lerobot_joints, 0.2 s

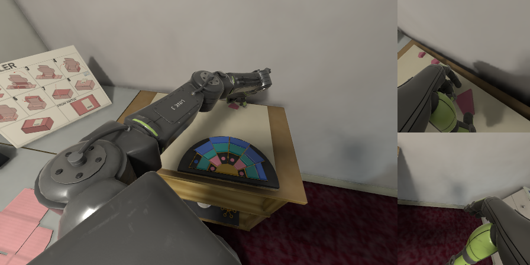R joints 76 42 -47 108 -123 103 -132, 520 -206 256, 0 0 -100, 100 0 0, 96, tips 15 -12 123, 21 106 124, 4 106 125, -13 107 122, -28 104 102. L joints 85 18 -108 31 65 -81 119, 670 366 33, 17 2 -98, 8 -100 -1, 32, tips 15 -14 109, 16 -79 110, 6 -44 74, -10 -41 66, -21 -39 60. Torso joints 311. Base. Head 44 49. Camera 79 54 537, 47 46 -75, 70 -72 0
{"right_j1.pos": 76.5, "right_j2.pos": 42.3, "right_j3.pos": -47.0, "right_j4.pos": 107.6, "right_j5.pos": -122.8, "right_j6.pos": 102.9, "right_j7.pos": -132.5, "right_grip.pos": 100, "right_thumb_x.pos": 14.9, "right_thumb_y.pos": -12.0, "right_thumb_z.pos": 123.1, "right_index_x.pos": 21.1, "right_index_y.pos": 105.6, "right_index_z.pos": 124.2, "right_middle_x.pos": 3.9, "right_middle_y.pos": 106.3, "right_middle_z.pos": 125.3, "right_ring_x.pos": -12.5, "right_ring_y.pos": 106.7, "right_ring_z.pos": 121.6, "right_little_x.pos": -28.2, "right_little_y.pos": 104.4, "right_little_z.pos": 102.2, "left_j1.pos": 84.5, "left_j2.pos": 17.9, "left_j3.pos": -108.1, "left_j4.pos": 31.3, "left_j5.pos": 65.4, "left_j6.pos": -81.0, "left_j7.pos": 118.7, "left_grip.pos": 33, "left_thumb_x.pos": 15.3, "left_thumb_y.pos": -14.2, "left_thumb_z.pos": 108.9, "left_index_x.pos": 15.8, "left_index_y.pos": -79.2, "left_index_z.pos": 109.6, "left_middle_x.pos": 6.4, "left_middle_y.pos": -43.5, "left_middle_z.pos": 74.3, "left_ring_x.pos": -10.2, "left_ring_y.pos": -40.6, "left_ring_z.pos": 65.8, "left_little_x.pos": -21.3, "left_little_y.pos": -38.6, "left_little_z.pos": 59.7, "t1.pos": 310.9, "forward.pos": 0.0, "left.pos": 0.0, "turn_left.pos": 0.0, "pan.pos": 44.3, "tilt.pos": 48.8}

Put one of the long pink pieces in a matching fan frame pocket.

{"right_j1.pos": 76.5, "right_j2.pos": 42.3, "right_j3.pos": -47.0, "right_j4.pos": 107.6, "right_j5.pos": -122.8, "right_j6.pos": 102.9, "right_j7.pos": -132.5, "right_grip.pos": 100, "right_thumb_x.pos": 14.9, "right_thumb_y.pos": -12.0, "right_thumb_z.pos": 123.1, "right_index_x.pos": 21.1, "right_index_y.pos": 105.6, "right_index_z.pos": 124.3, "right_middle_x.pos": 3.9, "right_middle_y.pos": 106.3, "right_middle_z.pos": 125.3, "right_ring_x.pos": -12.6, "right_ring_y.pos": 106.7, "right_ring_z.pos": 121.6, "right_little_x.pos": -28.2, "right_little_y.pos": 104.3, "right_little_z.pos": 102.2, "left_j1.pos": 84.5, "left_j2.pos": 18.2, "left_j3.pos": -108.1, "left_j4.pos": 31.8, "left_j5.pos": 65.4, "left_j6.pos": -81.0, "left_j7.pos": 119.0, "left_grip.pos": 34, "left_thumb_x.pos": 15.9, "left_thumb_y.pos": -13.7, "left_thumb_z.pos": 108.8, "left_index_x.pos": 15.8, "left_index_y.pos": -79.3, "left_index_z.pos": 109.2, "left_middle_x.pos": 6.4, "left_middle_y.pos": -43.5, "left_middle_z.pos": 74.5, "left_ring_x.pos": -10.3, "left_ring_y.pos": -40.4, "left_ring_z.pos": 65.0, "left_little_x.pos": -20.8, "left_little_y.pos": -38.7, "left_little_z.pos": 59.4, "t1.pos": 310.9, "forward.pos": 0.1, "left.pos": -0.1, "turn_left.pos": 0.0, "pan.pos": 44.3, "tilt.pos": 48.8}
